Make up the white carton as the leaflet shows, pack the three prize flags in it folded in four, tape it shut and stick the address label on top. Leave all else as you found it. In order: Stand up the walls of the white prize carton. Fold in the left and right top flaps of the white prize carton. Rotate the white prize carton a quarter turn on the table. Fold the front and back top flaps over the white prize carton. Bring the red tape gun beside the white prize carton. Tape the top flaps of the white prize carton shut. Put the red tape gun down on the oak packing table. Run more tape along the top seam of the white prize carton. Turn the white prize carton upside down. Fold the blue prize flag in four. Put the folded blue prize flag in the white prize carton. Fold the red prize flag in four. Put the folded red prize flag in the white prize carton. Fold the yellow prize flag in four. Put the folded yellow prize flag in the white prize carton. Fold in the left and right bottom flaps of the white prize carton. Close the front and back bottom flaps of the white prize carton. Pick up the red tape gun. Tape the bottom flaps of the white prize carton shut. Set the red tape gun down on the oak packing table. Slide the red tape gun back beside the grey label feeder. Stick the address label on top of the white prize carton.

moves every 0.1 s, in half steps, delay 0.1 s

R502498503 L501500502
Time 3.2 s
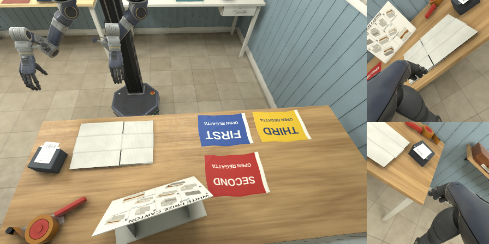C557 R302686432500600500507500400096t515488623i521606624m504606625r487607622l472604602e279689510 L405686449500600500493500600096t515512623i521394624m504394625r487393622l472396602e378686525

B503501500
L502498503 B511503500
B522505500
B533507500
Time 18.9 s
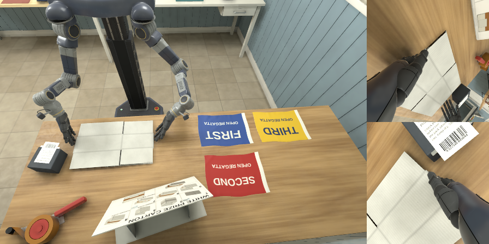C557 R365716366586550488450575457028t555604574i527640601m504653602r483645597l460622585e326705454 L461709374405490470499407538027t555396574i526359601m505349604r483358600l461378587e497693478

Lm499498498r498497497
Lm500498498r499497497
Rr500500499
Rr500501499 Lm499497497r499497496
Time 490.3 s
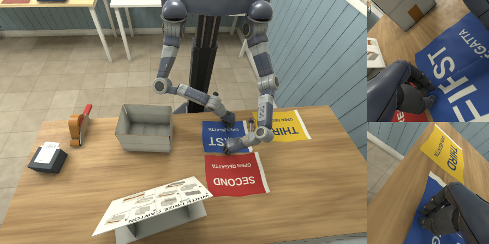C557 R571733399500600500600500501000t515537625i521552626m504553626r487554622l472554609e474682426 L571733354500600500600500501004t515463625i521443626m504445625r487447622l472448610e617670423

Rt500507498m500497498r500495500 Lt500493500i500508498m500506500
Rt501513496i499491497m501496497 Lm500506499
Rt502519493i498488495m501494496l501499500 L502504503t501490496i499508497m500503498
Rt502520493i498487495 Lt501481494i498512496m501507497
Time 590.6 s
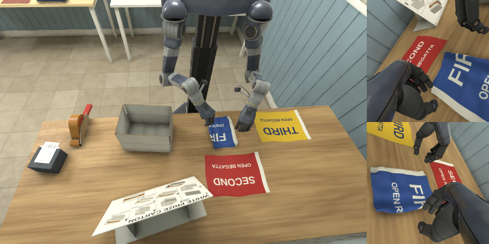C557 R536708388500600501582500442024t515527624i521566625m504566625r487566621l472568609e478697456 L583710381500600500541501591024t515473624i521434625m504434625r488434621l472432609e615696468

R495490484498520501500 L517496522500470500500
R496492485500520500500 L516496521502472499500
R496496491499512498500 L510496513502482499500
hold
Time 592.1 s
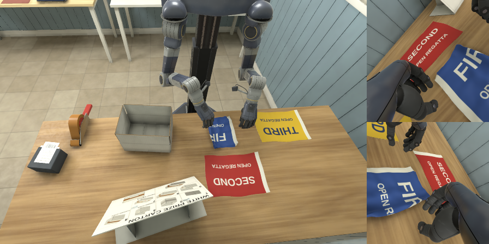C557 R535707384500600500572500431024t515527624i521566625m504566625r487566621l472568609e479697455 L586711385500600500516500599027t515474624i521432625m504432625r488432621l472430609e605699476

L455552507499478498500
L465556504498488501500
L480556503498496501500
L491536504
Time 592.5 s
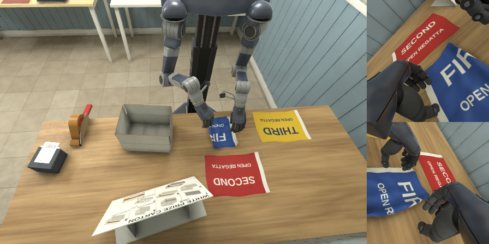C557 R535707384500600500572500431024t515527624i521566625m504566625r487566621l472568609e479697455 L576723386500600500503500600039t515480624i521426625m504426625r488426621l472424609e595699483

hold
hold
hold
hold
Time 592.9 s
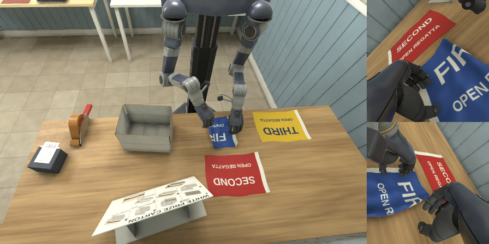C557 R535707384500600500572500431024t515527624i521566625m504566625r487566621l472568609e479697454 L575728386500600500502500600040t515481624i521426625m504426625r488426621l472424609e592699486

hold
L498510501
L498522501
L501524502
L501522502
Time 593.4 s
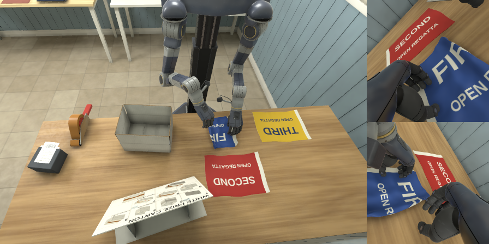C557 R535707384500600500572500431024t515527624i521566625m504566625r487566621l472568609e479697455 L575731386500600500502500600040t515481624i521426625m504426625r488426621l472424609e591699487

L501514502
hold
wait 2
Lt499500500
Lm500500501
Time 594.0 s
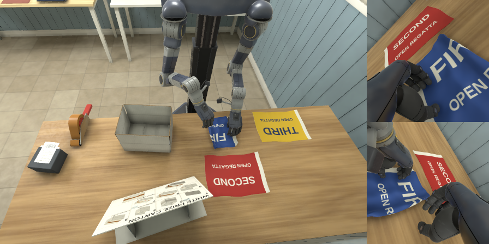C557 R535707384500600500572500431024t515527624i521566625m504566625r487566621l472568609e479697455 L575733386500600500502500600040t515481624i521426625m504426625r488426621l472424609e589699488

L500504503
Lt500496500i500503500m500503500r500504500l500505500
Lt500495500i500504500m500505500
Lm500505500r500504500l500505500
Lt500495500i500504500m500505500r500504500l500505500
Lm500505500r500504500l500505500
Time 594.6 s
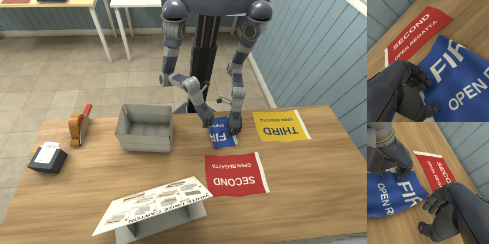C557 R535707384500600500572500431024t515527624i521566625m504566625r487566621l472568609e479697454 L575733386500600500502500600033t515478624i521430625m504431625r488430621l472429609e589699488

Lt500495500i500504500m500505500r500504500l500505500
Lt500495500i500504500m500505500r500504500l501505500
Lt500495500m500505500r500504500l501505500
L501502502t500494500i500504500m500505500r500504500l500505500
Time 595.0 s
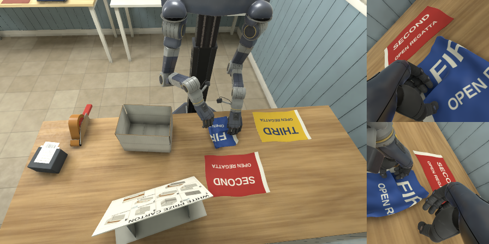C557 R535707384500600500572500431024t515527624i521566625m504566625r487566621l472568609e479697454 L575733387500600500502500600025t515475625i521434625m504437625r488435621l472436609e589699488

Lt500494500m500505500r500504500l500505500
L500504500t500493500i500504501m500505500r500504500l500505500
Lt500493500i500504501m500505500r500504500l500505500
Lt500492499i500505500m500505500r500504500l500505500
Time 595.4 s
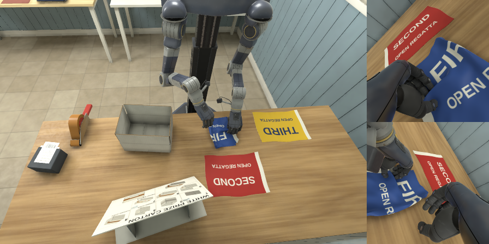C557 R535707384500600500572500431024t515527624i521566625m504566625r487566621l472568609e479697454 L575733386500600500502500600015t515471625i521439626m504443626r488440621l472443609e589699488

Lt500492499i500507499m500506499r500504500l500505500
L500504503t500493499i500507499m500506499r500504500l500505500
Lt500494500m500505500r500504500l500505500
Lt500494500i500505500m500505500r500504500
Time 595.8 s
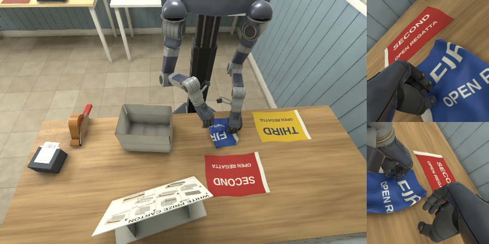C557 R535707384500600500572500431024t515527624i521566625m504566625r487566621l472568609e479697454 L575733386500600499502501600003t515464625i521446625m504448626r488445621l472449609e589699488

Lt500499500i500505500m500506500r500504500
Lt500499499i500506499m500502499r500505500
Lt500491498i500503499m501503498r500505500
L500504503t501485496i499505498m501504498
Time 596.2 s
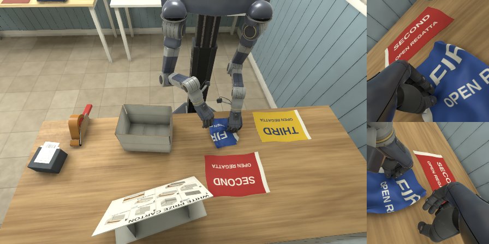C557 R535707384500600500572500431024t515527624i521566625m504566625r487566621l472568609e479697454 L575733386500600499502501600000t515465625i521449626m503450626r488451622l472451609e589699488

Lt501480494i499507497m501505498
Lt502479493i499508497m500506497
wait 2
Lm501505498
R506502501500502500500t500495500i500506500m500506500r500506500l500506500 L500502503500504500500
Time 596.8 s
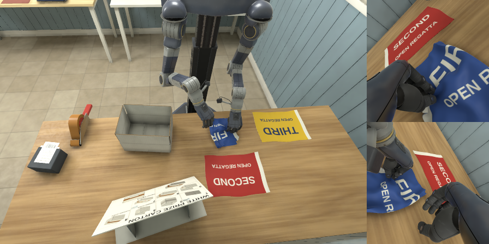C557 R535707384500600500572500431024t515527624i521566625m504566625r487566621l472568609e479697454 L575733386500600499502501600000t515463626i521450626m503452625r488454621l472451609e589699488

R516514501500504500500 L500502503500514500500
R524524499501504502500 L501502502500524500500i499509497
R529526498500506500500m500501500 L501500502502528499500
R529526498500506500500 L501500502502526499500
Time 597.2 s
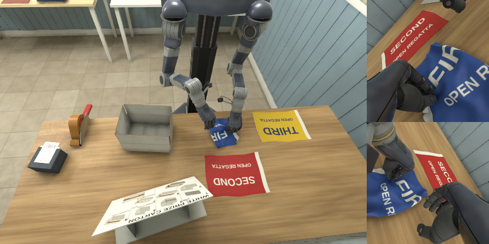C557 R538710384500600501570501429034t515523624i521571625m504572625r487572621l472573609e479697454 L575733386500600499512501599000t515463626i521449626m504452626r488454621l472451609e590699487

R527528499500506500500 L501500502500526500500
R524528499497506500500 L502498503500526500500t501480493
R523528500497506500500 L501498504500526500500
R523530500500504500500 L500498503500526500500
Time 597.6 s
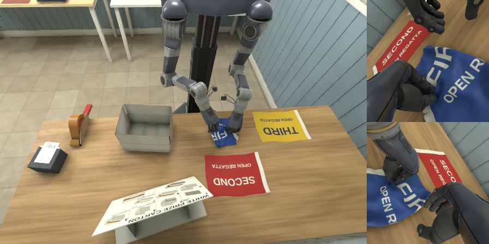C557 R545717383500600500566500425034t515523624i521572625m504572625r487572621l472574609e481697456 L575732387501600500534500594000t515462625i521449626m504452626r488454621l472451609e593699485

R523532500500504500500 L501498502500528500500
R523532500500504500500 L500498500501528502500
R521530501500504500500 L501498502501526502500
R518524501499504498500 L501498502500520500500
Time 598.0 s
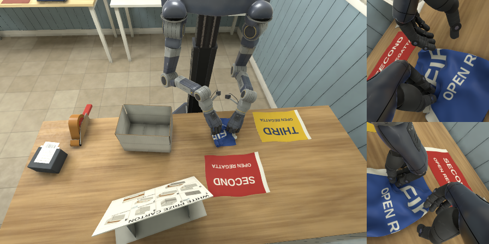C557 R549723383499600501564501423034t515523624i521572625m504571625r487572621l472574609e482697455 L575732387500600501551499586000t515462625i521449626m504452626r488454621l472451609e596699482

R510512503 L500498503500510500500
hold
hold
hold
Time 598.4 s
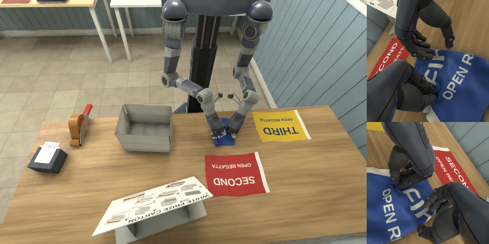C557 R552727383500600500563500422034t515523624i521572625m504571625r487572621l472574609e482697456 L575732387500600501559499581000t516462625i521448626m504452626r488454621l472451609e598699480

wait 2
R500500500 L500500500
R499498498
hold
L500500503
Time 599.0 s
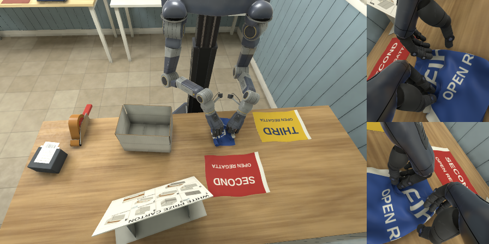C557 R552726382500600500563500422034t515523624i521572625m504571625r487572621l472574609e482697455 L575732386500600501559499581000t516462625i521448626m504452626r488454621l472451609e599699480

R500500503
hold
R501510504
R502522506
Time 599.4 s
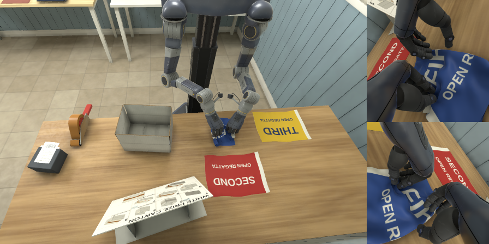C557 R552727382500600500563500422034t515523624i521572625m504572625r487572621l472574609e482697455 L575732387500600501559499581000t516462625i521448626m504452626r488454621l472451609e598699480

R500528507
R500528507
R500518507
R500506503
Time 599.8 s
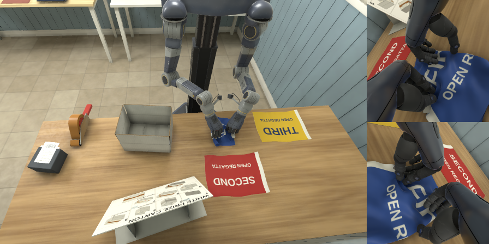C557 R552733384500600500563500422034t515523624i521572625m504571625r487572621l472574609e483698458 L575732387500600501559499581000t516462625i521448626m504452626r488454621l472451609e598699480

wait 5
R500502503
Rt500502500i500499500m500498500r500498500l500497500
Rt500504500i500497500m500496500r500496500l500495500
Rt500504500r500496500l500495500
Rt500504500i500497500m500496500r500496500l500495500
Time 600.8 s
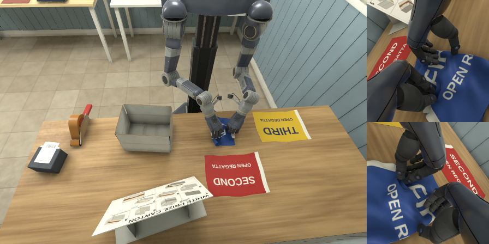C557 R552733384500600500563500422031t515524624i521571625m504570625r487570621l472571609e483698459 L575732387500600501559499581000t516462625i521448626m504452626r488454621l472451609e598699480

Rt500504500i500497500m500496500r500496500l500495500
Ri500497500m500496500r500496500l500495500
R498500501t500504500i500497500m500496500r500496500l501495500
Rt500504500i500497500m500496500r500496500l501495500
